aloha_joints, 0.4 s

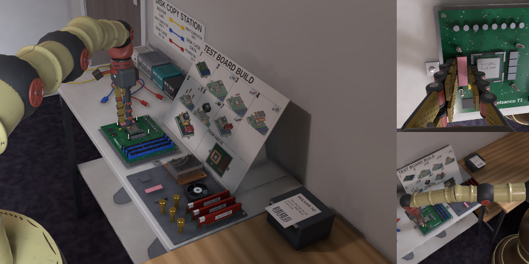R joints -46 85 4 20 -4 75 52, 622 586 35, -1 -12 -99, -8 -99 12, 18. Torso joints 269. Camera 42 -562 830, 51 67 -55, 81 -58 4
[-0.804, 1.480, 0.075, 0.357, -0.074, 1.314, 0.910, 0.14, 0.269]

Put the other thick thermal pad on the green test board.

[-0.801, 1.390, 0.131, 0.418, -0.075, 1.288, 0.910, 0.14, 0.269]
